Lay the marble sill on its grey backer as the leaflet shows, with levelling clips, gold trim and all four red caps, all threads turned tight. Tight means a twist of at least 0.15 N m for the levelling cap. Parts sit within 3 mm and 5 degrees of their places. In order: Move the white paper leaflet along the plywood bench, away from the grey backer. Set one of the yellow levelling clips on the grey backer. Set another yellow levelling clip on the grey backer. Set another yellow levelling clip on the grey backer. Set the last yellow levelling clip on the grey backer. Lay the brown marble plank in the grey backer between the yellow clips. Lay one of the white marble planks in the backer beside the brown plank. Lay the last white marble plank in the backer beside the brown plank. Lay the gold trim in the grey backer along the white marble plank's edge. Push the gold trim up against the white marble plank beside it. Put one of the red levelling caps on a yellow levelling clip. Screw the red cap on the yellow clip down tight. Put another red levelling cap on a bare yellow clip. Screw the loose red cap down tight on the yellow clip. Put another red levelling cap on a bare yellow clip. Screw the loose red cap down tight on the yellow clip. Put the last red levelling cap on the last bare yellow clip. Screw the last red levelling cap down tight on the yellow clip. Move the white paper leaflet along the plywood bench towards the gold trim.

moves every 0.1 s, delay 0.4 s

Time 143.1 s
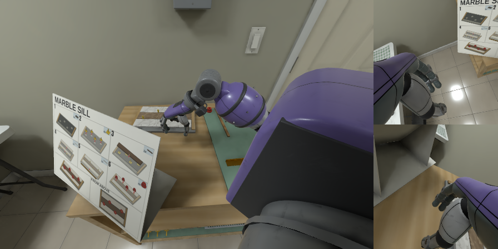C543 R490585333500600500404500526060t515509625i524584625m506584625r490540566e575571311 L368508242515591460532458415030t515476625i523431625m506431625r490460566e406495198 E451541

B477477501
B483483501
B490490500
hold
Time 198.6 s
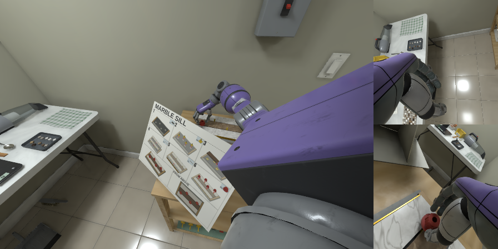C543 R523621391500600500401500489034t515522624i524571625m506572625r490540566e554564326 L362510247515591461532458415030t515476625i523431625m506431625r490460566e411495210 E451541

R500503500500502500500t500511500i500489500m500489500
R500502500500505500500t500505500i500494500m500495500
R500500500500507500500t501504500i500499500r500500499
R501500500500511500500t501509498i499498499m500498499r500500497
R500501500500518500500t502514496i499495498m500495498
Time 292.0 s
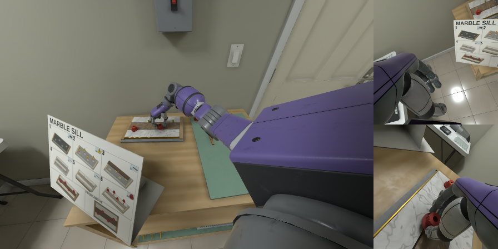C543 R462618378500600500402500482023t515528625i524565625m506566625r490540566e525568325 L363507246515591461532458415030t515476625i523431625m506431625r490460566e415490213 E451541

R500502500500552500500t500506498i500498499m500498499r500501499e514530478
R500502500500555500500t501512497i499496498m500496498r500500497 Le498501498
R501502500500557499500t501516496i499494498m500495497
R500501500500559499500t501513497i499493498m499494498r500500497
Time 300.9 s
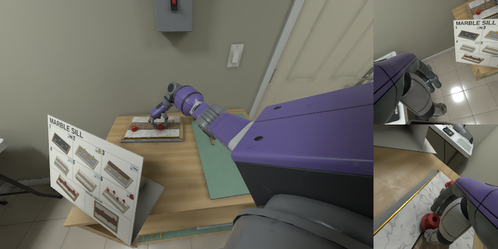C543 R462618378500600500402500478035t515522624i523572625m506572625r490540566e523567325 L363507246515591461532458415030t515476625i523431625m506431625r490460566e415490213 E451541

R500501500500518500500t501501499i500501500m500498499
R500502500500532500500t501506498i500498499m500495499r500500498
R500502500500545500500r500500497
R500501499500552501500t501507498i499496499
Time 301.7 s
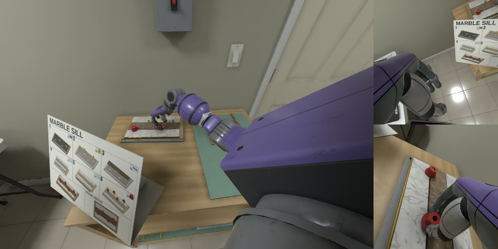C543 R462619378501600500408501538017t514531624i524564625m506562625r490540564e535577320 L363507246515591461532458415030t515476625i523431625m506431625r490460566e415490213 E451541

R499501501500559499500
R499501501500559499500r500501497
R500501501500560499500
R500501501500554499500t504513496i499496499r500501498
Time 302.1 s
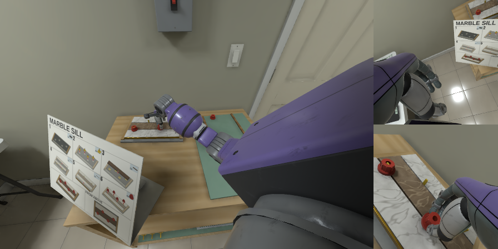C543 R462619378499600500467500594016t514531624i524563625m506561625r490540561e532586312 L363507246515591461532458415030t515476625i523431625m506431625r490460566e415490213 E451541

R500500500500545498500
R500500501500539498500
R500500501500526499500r500501499
R500500500500511499500
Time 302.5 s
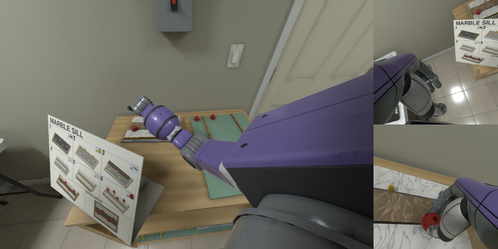C543 R462619378499600500550501586016t513530624i524562624m506561624r490541557e510584308 L363507246515591461532458415030t515476625i523431625m506431625r490460566e415490213 E451541

hold
hold
R500499501500498499500t504512497m500497499r500501500
R500498501500494499500t502505499i500499500m500499500
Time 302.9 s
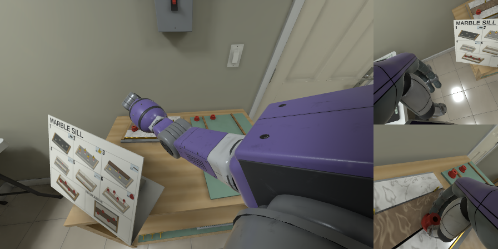C543 R462619378499600500583500556016t513530624i523563624m506561624r490542556e494570310 L363507246515591461532458415030t515476625i523431625m506431625r490460566e415490213 E451541

R500498501499482500500t500499500i500501500m500501500r500499500
R500498501499468500500t500499500i500501500r500499500
R501499501500455500500t500499500i500502500m500502500e545536496
R501500500500448500500t500499500i500503500m500502500
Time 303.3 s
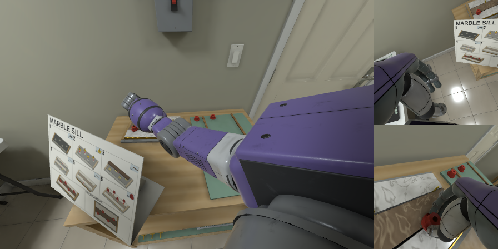C543 R462619378500600501583500555017t514530624i523563625m506561625r490543556e494569310 L363507246515591461532458415030t515476625i523431625m506431625r490460566e415490213 E451541

R500500499499445499500t499497500i500505500m500505500r500500501
R500500499499444499500t499495499i500505500m500508500r500499505
R500500500499445500500t500495500i500504501r500498506e549503511
R501500500499444501500t501497500r500498506 Le502499502
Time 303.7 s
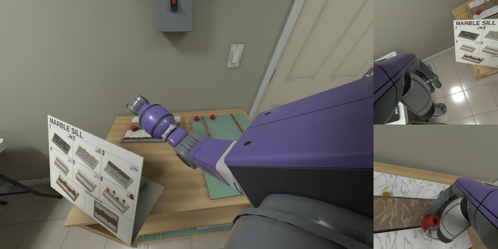C543 R462619378500600501545500589022t515527624i523565625m506563625r490542556e506582308 L363507246515591461532458415030t515476625i523431625m506431625r490460566e414491212 E451541

R501500500499445501500i500502500r500499505
R500499500499444501500r500500504
R500500500499444501500
R500499502499445501500
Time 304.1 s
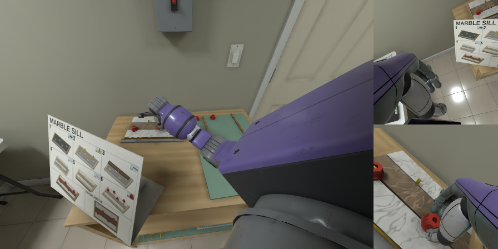C543 R462619378501600500465500594033t514522624i523570625m506571625r490541561e527587310 L363507246515591461532458415030t515476625i523431625m506431625r490460566e415490213 E451541

R500499502499448501500
R500500501499453501500
R499499500499466501500
R499498500500483500500
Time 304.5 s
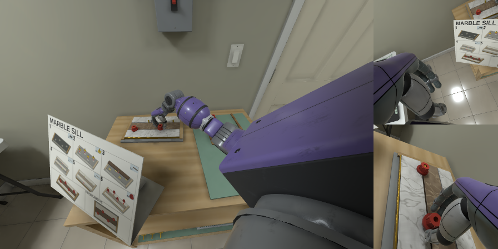C543 R462619378501600501407501538035t515522624i523572625m506571625r490540566e537580318 L363507246515591461532458415030t515476625i523431625m506431625r490460566e415490213 E451541

hold
hold
R500500500
R500501500500501500500t500505500i500496500m500495500
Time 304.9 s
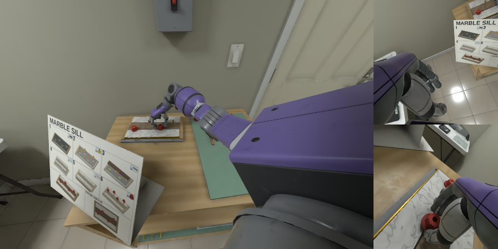C543 R462619378500600500402500480035t515522624i523572625m506571625r490540566e525568325 L363507246515591461532458415030t515476625i523431625m506431625r490460566e415490213 E451541

R501502500500502501500t500511500i500490500m500490500
R501502500500503501500t500511500i500489500m500490500
R501501500500505500500t500503500i500499500m500499500
R500501500500509500500t501506498i500499499m500498499r500500498
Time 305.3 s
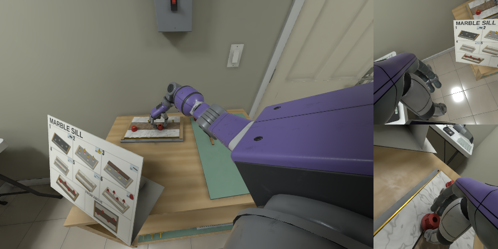C543 R462619378501600500402501478035t515522624i523572625m506571625r490540566e523567325 L363507246515591461532458415030t515476625i523431625m506431625r490460566e415490213 E451541

R500501500500514500500t502512496i499497498m500496497r500500497
R500501500500525500500t501507498i500497499m500497498
R500501500500539500500t501507498i499496499m500495498r500500497
R500501500500549500500t501507498m500496499r500500497e519531478
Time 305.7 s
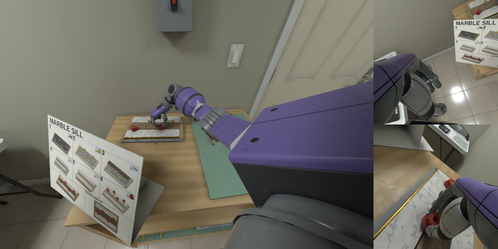C543 R462619378500600500401500484020t515529625i524565625m506565625r490540566e525568325 L363507246515591461532458415030t515476625i523431625m506431625r490460566e415490213 E451541

R500501500500554500500t501509498i499495499m500495499
R500501500500557500500t502511497i499494499m500494499r500500497e491527476
R500501500500558500500
R500502501500560500500t502512497r500501497
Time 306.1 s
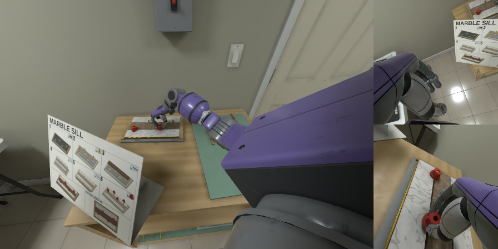C543 R462619378500600500404500529017t515531624i524564625m506564624r490540562e534576321 L363507246515591461532458415030t515476625i523431625m506431625r490460566e415490213 E451541

R500502501500559499500
R500501501500559499500
R500501501500559499500t501513496r500501499
R500501500500556499500e447473502
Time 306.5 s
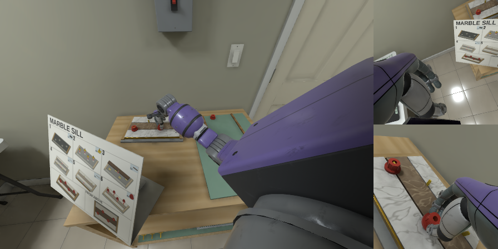C543 R462619378499600499449500586017t515531624i524564625m506563625r490540559e532587311 L363507246515591461532458415030t515476625i523431625m506431625r490460566e415490213 E451541

R500501500500548498500
R500501501500542499500t502514496r500501499
R501501500499533499500
R501501500499517499500
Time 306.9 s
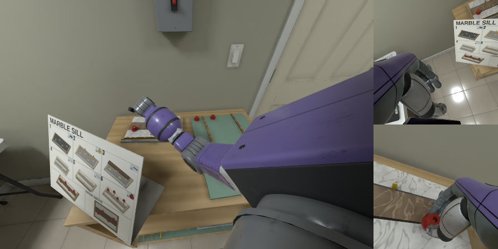C543 R462620378498600500543501590017t515530624i523563625m506562625r490542557e511586306 L363507246515591461532458415030t515476625i523431625m506431625r490460566e415490213 E451541

hold
hold
R500499500500498500500t503512497i500497499m500497499
R500498500500493499500t501504499i500499500m500499500
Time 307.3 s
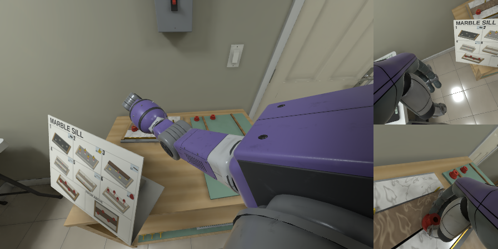C543 R462620378499600500584500555017t514530624i523562625m506562625r490543556e494571309 L363507246515591461532458415030t515476625i523431625m506431625r490460566e414491213 E451541

R501498500499481499500t500499500i500501500m500500499
R501499501499468500500t499499500m500501500e532534496
R500499500499455500500t499499500i500502500m500502500
R500500499499448500500t499499499i500503500m500503500
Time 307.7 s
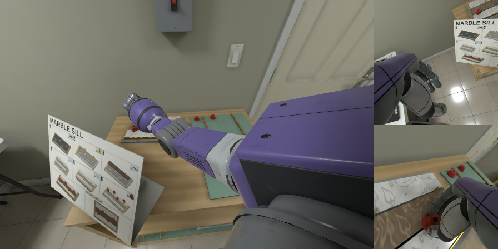C543 R462620378500600501584500555017t514530624i524563625m506562625r490543556e493569309 L363507246515591461532458415030t515476625i523431625m506431625r490460566e414490212 E451541

R501500499499444500500t499496499i500505500m500506500r500500501
R500500499500443500500t500494500i500506500m500507500r500499505e553512506
R500500499500442500500t501495500
R499501499499444500500i500503500m500503500r500499505
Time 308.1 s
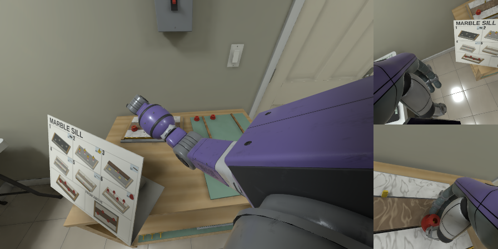C543 R462619378500600500545500589022t514527625i524564625m506564625r490543556e505581307 L363506246515591461532458415030t515476625i523431625m506431625r490460566e415490213 E451541

R500501500499443501500t501500500r500499505
R500500500499443501500r500499505
R500499500499444501500r500499504
R500499501499444501500
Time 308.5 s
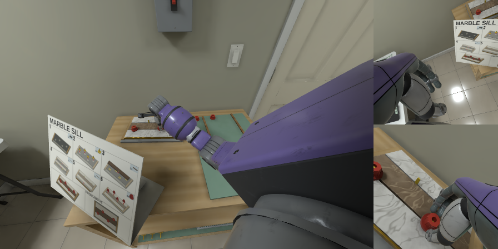C543 R462619378501600500475500597033t514522624i524570625m506570625r490542559e526588310 L363507246515591461532458415030t515476625i523431625m506431625r490460566e414490212 E451541

R500499501499449501500
R500499501499453501500
R499499500500465501500
R499498499500482501500
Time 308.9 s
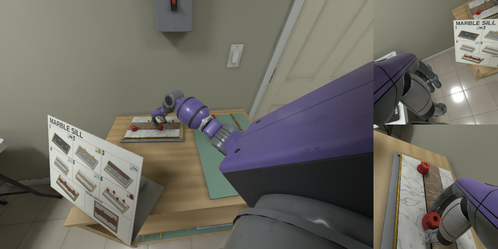C543 R462620378502600500407501538034t515522624i524571625m506571625r490541566e536581317 L363507246515591461532458415030t515476625i523431625m506431625r490460566e414490212 E451541

hold
hold
hold
R500500501500501500500t500505500i500496500m500495500
